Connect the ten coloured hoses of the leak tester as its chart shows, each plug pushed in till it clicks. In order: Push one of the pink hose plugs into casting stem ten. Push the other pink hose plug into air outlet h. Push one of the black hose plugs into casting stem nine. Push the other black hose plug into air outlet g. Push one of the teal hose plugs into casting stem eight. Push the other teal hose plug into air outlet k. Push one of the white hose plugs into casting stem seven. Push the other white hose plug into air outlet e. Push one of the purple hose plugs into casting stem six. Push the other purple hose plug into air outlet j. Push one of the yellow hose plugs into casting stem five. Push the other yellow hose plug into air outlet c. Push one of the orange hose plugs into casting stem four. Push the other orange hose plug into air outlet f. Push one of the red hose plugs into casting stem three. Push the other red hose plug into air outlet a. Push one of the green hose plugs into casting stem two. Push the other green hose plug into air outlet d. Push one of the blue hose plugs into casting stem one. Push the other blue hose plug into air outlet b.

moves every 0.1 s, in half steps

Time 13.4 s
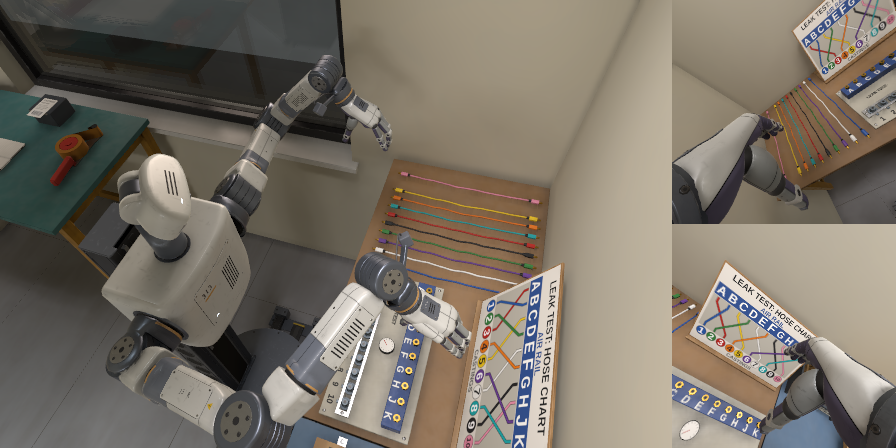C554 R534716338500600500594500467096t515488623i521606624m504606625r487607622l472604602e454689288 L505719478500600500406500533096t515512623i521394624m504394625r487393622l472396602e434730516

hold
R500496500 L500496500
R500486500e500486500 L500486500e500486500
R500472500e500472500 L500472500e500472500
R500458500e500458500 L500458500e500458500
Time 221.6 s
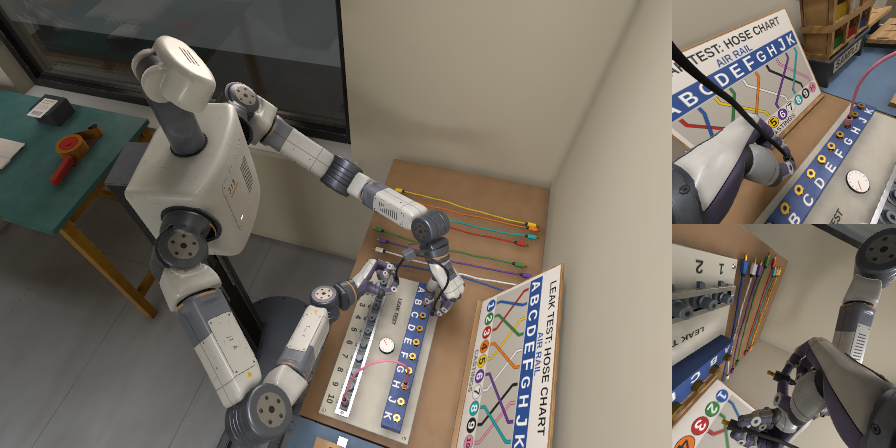C554 R522760386596527492508500600001t518535606i518557609m506545563r490542556l478542551e449712297 L543766368472593475433500574002t515466624i516443626m506455563r490458556l478459551e487736462

B500500429
B500500435
B500500445
B500500459
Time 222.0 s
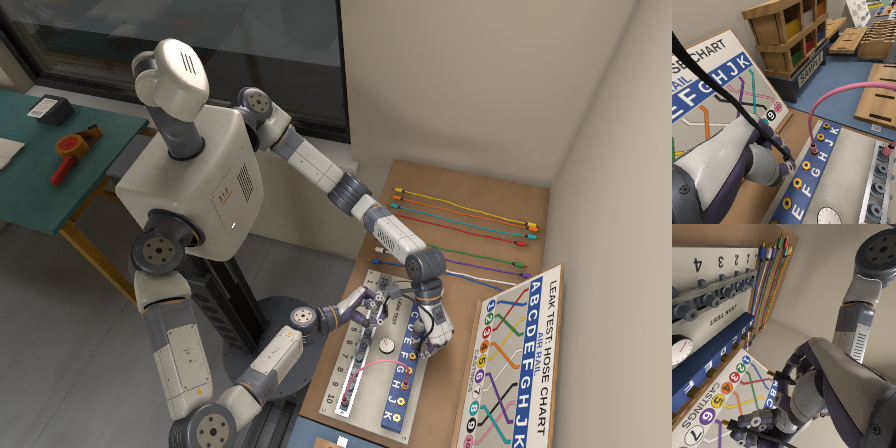C554 R513760365593527475526500597001t518535606i518557609m506545563r490542556l478542551e425712290 L530766343468593480447500585002t515466624i516443626m506455563r490458556l478459551e493736445

B500500476
hold
hold
hold
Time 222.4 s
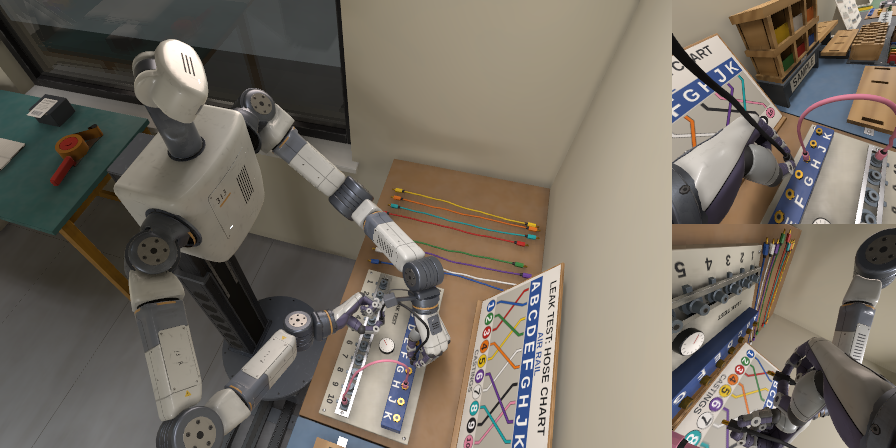C554 R512760362592527473528500596001t518535606i518557609m506545563r490542556l478542551e419712289 L528766340468593481449500586002t515466624i516443626m506455563r490458556l478459551e494736441

hold
hold
Rt503525481r500501500
hold
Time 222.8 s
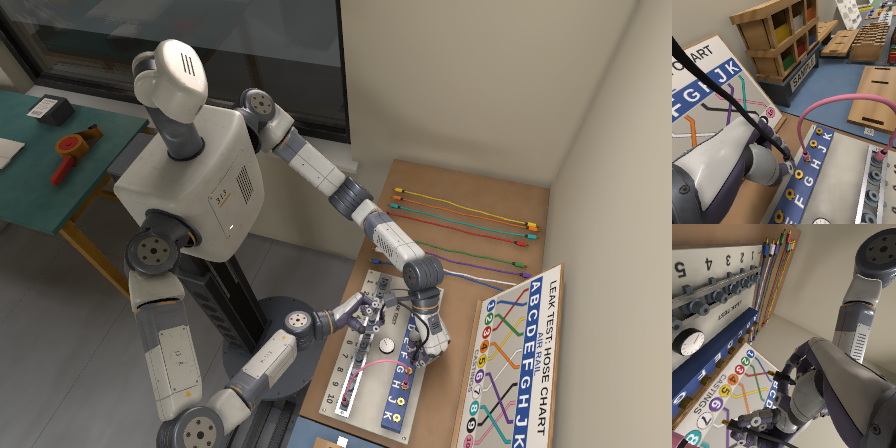C554 R512760362592527473528500596001t518535606i518557609m506545563r490543556l478542551e419712289 L528766340468593481449500586002t515466624i516443626m506455563r490458556l478459551e493736441

R488508484500508500500 L497506500
R468522458500518500500 L493514502e501504508
R446534434500528500500 L489522501e502504513
R436540422500532500500 L492524501e505502512
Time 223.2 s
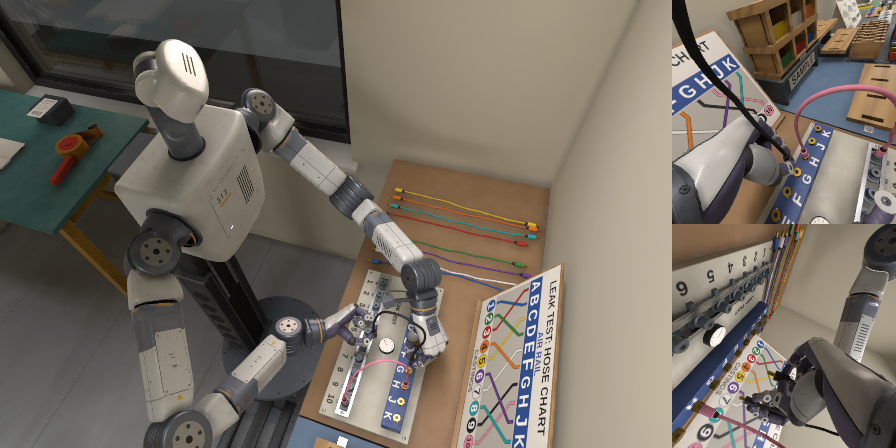C554 R505765353588527461540500591001t518535606i518557609m506545563r490543556l478542551e413714288 L527769340468593481449500586002t515466624i516443626m506455563r490458556l478459551e494736443

R437540420500534500500 L494524500e502502507
R443538426500532500500 L499524502
R449534434500528500500 L499522502
R455532439500526500500 L499520502
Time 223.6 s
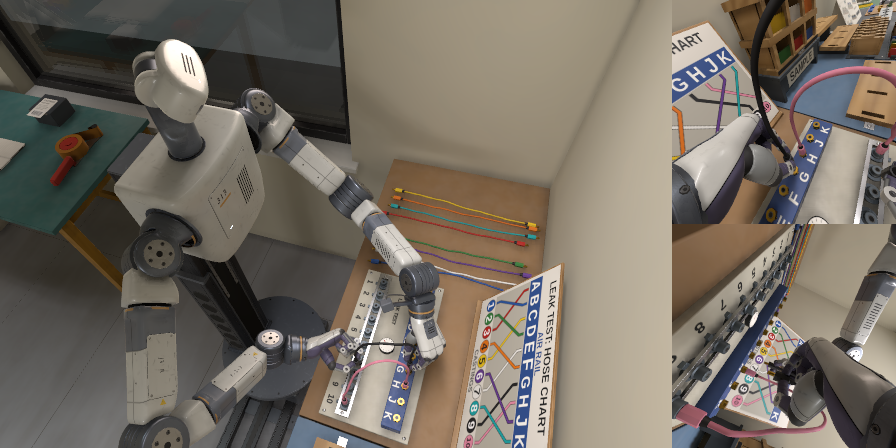C554 R493772338578528444558500581001t518535606i518557609m506545563r490543556l478542551e402715287 L526773340468593481449500586002t515466624i516443626m506455563r490458556l478459551e493737443

R463536449500522500500 L499518502
R475542462500516500500e493510505 L499516502
R487546478500510500500 L500514500
R498544490 L500512500
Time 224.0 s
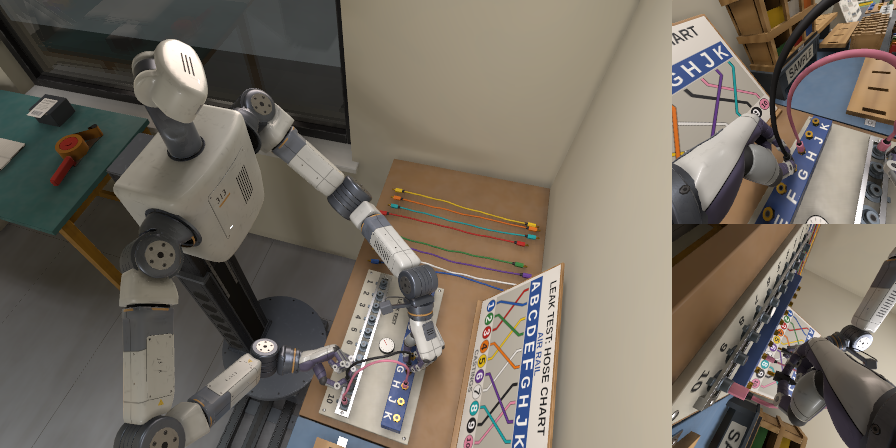C554 R489779331573527437565500576001t518535606i518557609m506545563r490543556l478542551e399717287 L526776340468593481449500586002t515466624i516443626m506455563r490458556l478459551e493738444

R503538497 L500510500
R504530498 L500508500
R503520500
L498502499
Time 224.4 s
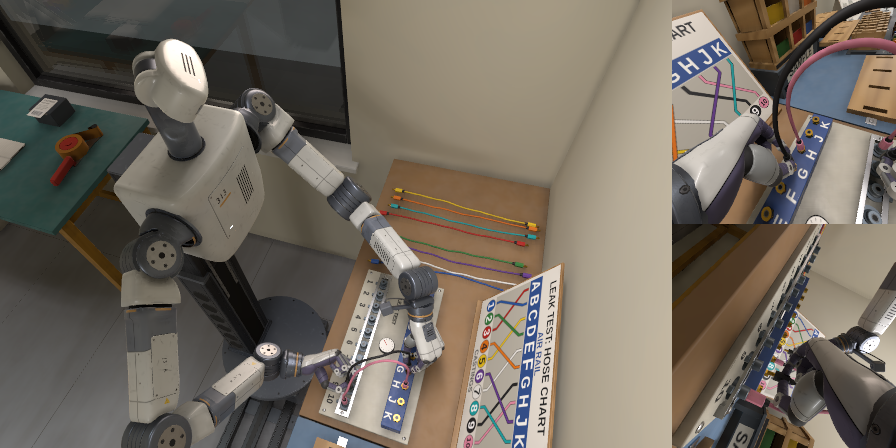C554 R489785331572528436566500575001t518535606i518557609m506545563r490543556l478542551e400720289 L526778340468593481449500586002t515466624i516443626m506455563r490458556l478459551e492738443

hold
hold
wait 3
L500500503
hold
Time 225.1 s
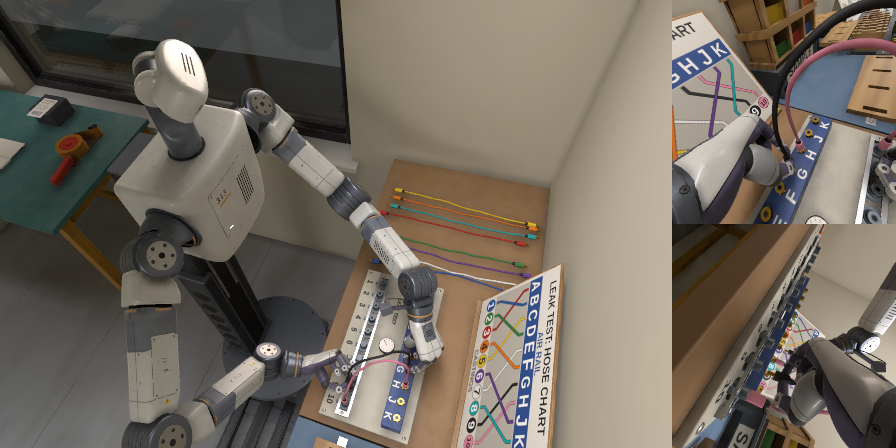C554 R489785331572528437566500575001t518535606i518557609m506545563r490543556l478542551e401720289 L526778340468593481449500586002t515466624i516443626m506455563r490458556l478459551e492738443

hold
hold
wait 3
R497506503 L502506501
R498512506 L502512501
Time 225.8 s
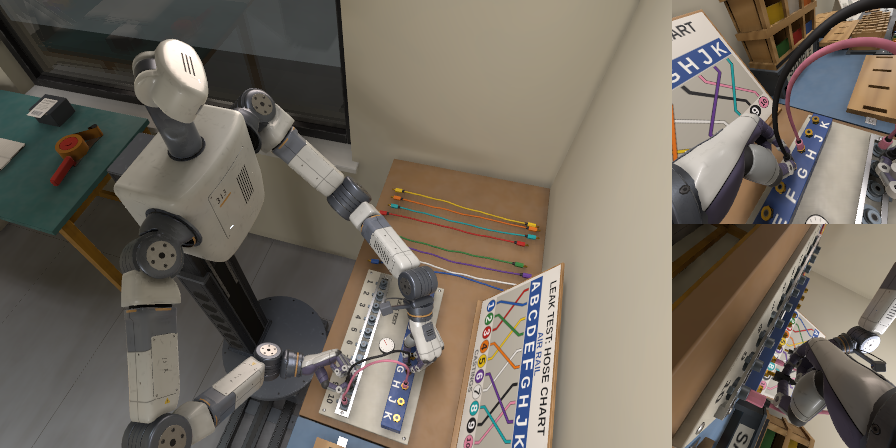C554 R489786331572528437566500575001t518535606i518557609m506545563r490543556l478542551e401720289 L526778340468593481449500586002t515466624i516443626m506455563r490458556l478459551e492739444

R498512506 L500512500
R499508502 L498508499
R498510499505500504500 L500512497505500504500
R500514497509500505500 L503516497508500507500e510482485
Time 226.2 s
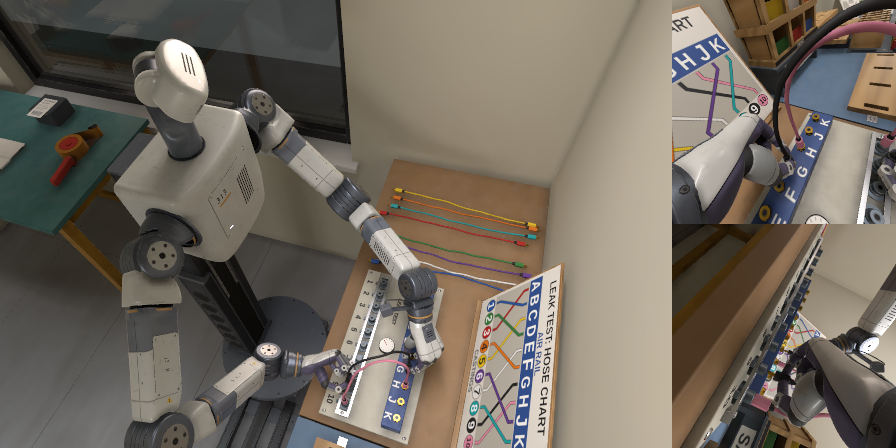C554 R489788331572529437566500575001t518535606i518557609m506545563r490543556l478542551e401721290 L526780341467593482449499586002t515466624i516443626m506455563r490458556l478459551e492739443

R503510497509500505500
L503506500503500503500
hold
R500504500
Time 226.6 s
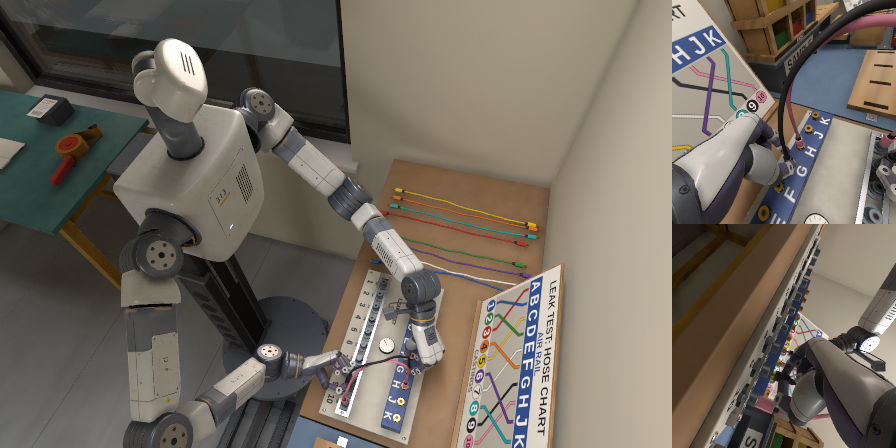C554 R489789331571532438566498575001t517535606i518558609m506545563r490543556l478542551e401721290 L527781340465592484449496586002t516466624i516443626m506455563r490458556l478459551e493736441

hold
hold
L500506500500500503500
L502506501499500504500t503479492i504521491r500499500e506496502
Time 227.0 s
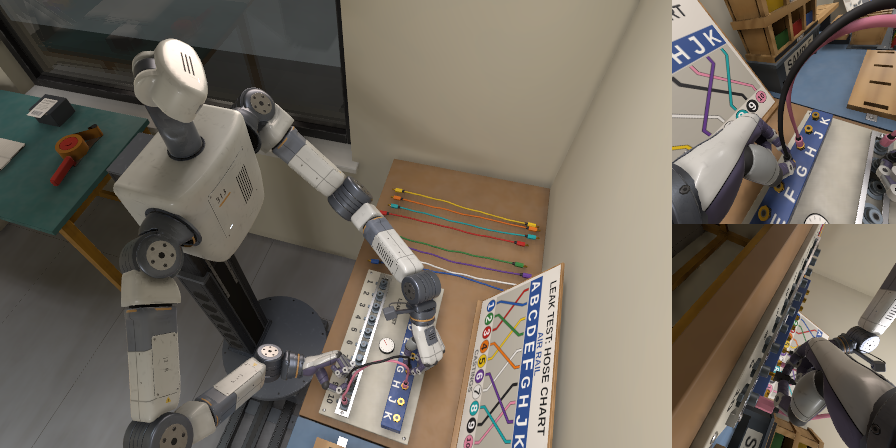C554 R489789331571532438566498575001t517535606i518558609m506545563r490543556l478542551e401721290 L526781340464592484449495586002t516467624i516443626m506455563r490458556l478459551e493736441

Lt503473488i505526487e507496504
Li505527487
L500506500t503473488i505528486
Lt503473489i505528486
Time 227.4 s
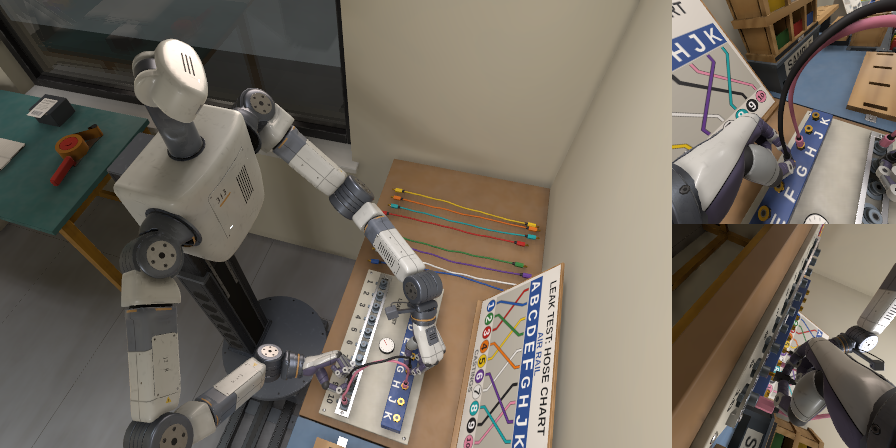C554 R489789331571533438566498575001t517535606i518558609m506545563r490543556l478542551e401721290 L527781340463591483449495586001t516465624i517443626m506455563r490457556l478459551e494736442

hold
R500508497 L499508502
R497516495 L499514502
R497522492 L497522503
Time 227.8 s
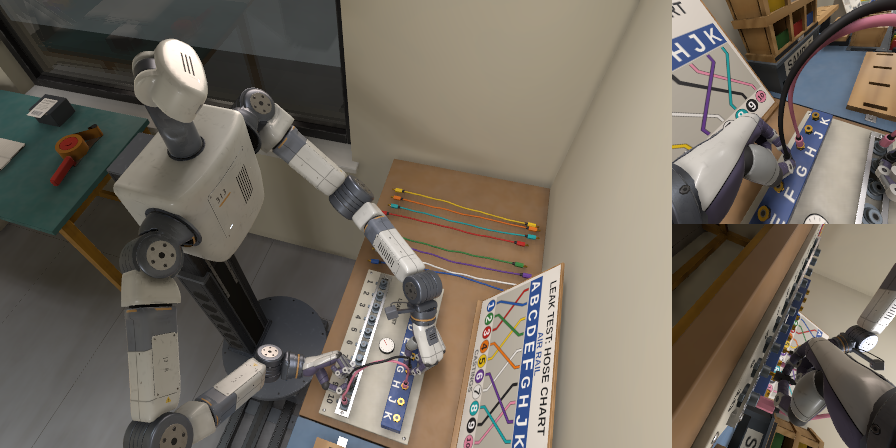C554 R489789331572532438566498575001t517536606i518558609m506545563r490543556l478542551e401721290 L527782340463591483449496586001t516465624i516443626m506455563r490457556l478459551e494736442

R495524490 L497528503e499502502
R495526488 L497530503502500501500e502500504
R495528488 L499532504e505500507
R495530485500500503500t504524483i507472478 L497536503e502504504
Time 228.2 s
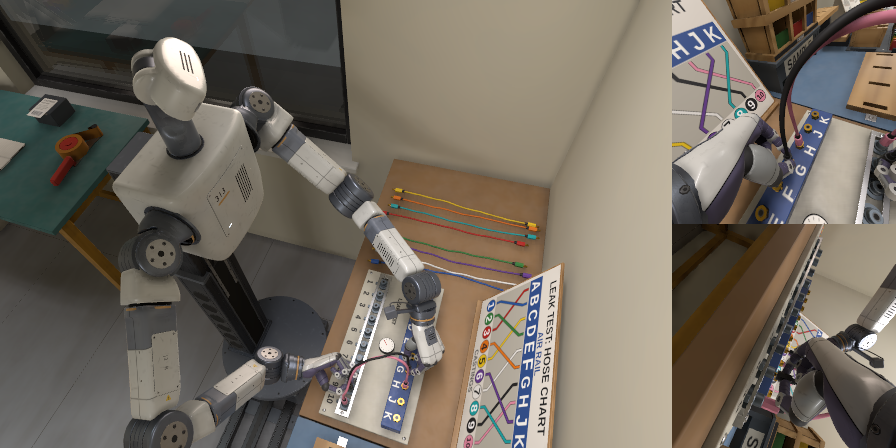C554 R489791331572532438566497575000t515537605i518559609m506545563r490543556l478542551e401722290 L526783340463591482449497586001t516465624i516443626m506455563r490457556l478459551e495735442

R495530485 L499538502
R496526483 L497536503
R496526480 L499522504
R495526482 L499516507
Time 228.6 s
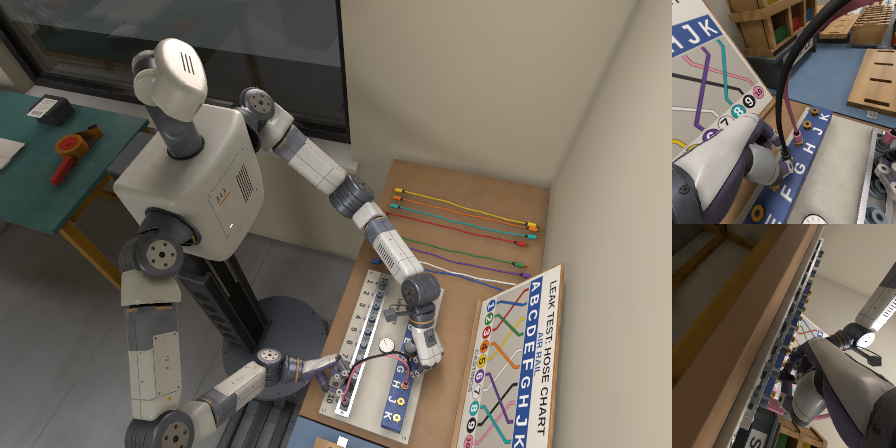C554 R489793330572532439566496575000t513538604i518560608m506545563r490543556l478542551e401723290 L526786340463591482449496586001t516464624i516442626m507455563r490457556l478459551e494735442

R492526482 L502518507
R491524486 L502516504
R492524491 L503512503
R497522492 L502506501
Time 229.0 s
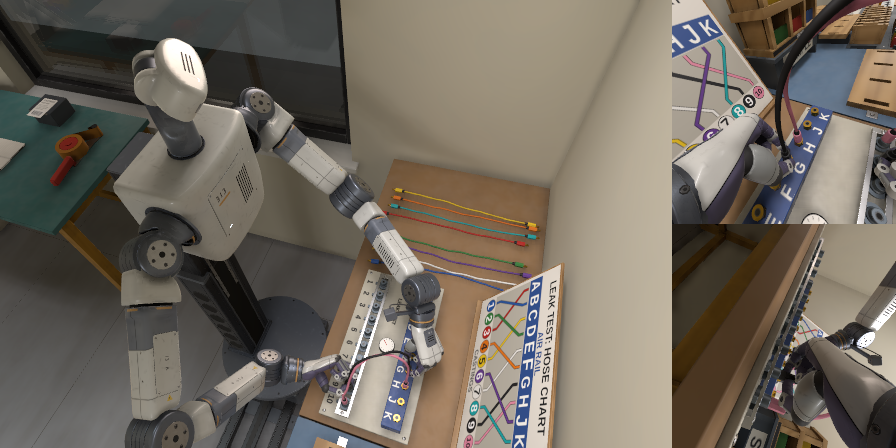C554 R489793330572532438566496575000t512538604i518561608m506545563r490543556l478542551e401723291 L526786340463591482449496586001t516464624i516442626m506455563r490457556l478459551e494735442

R498522490 L503500500
R499516492 L503496500
R501506496e507496498
R501502498
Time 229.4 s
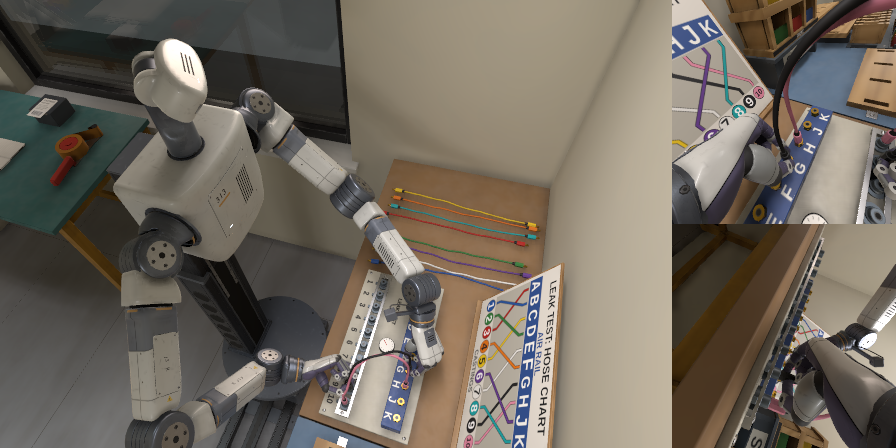C554 R489793330572533438566497575000t512538604i518560608m506545563r490543556l478542551e401723290 L526785340463591483449495586001t515464624i516442626m506455563r490457556l478459551e495735442

hold
hold
Lt503481492i504523490
Lt501493498i501508497
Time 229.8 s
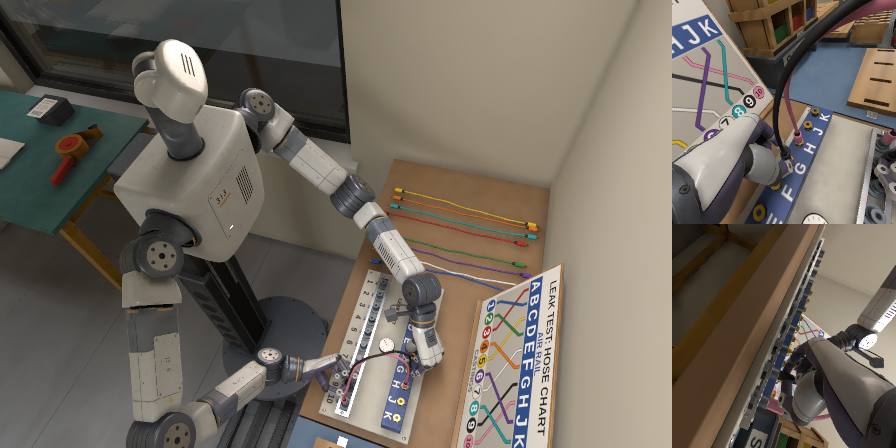C554 R489792330572533438566497575000t513538604i518560608m506545563r490543556l478542551e402722290 L526785340463591483449495586001t515464624i516442626m507455563r490457556l478459551e495735442

Lt500501500i500499500
Lt500503500i500497500
Lt500505500i500496500
Lt500506500i499495499m500502503r500501502l500500503
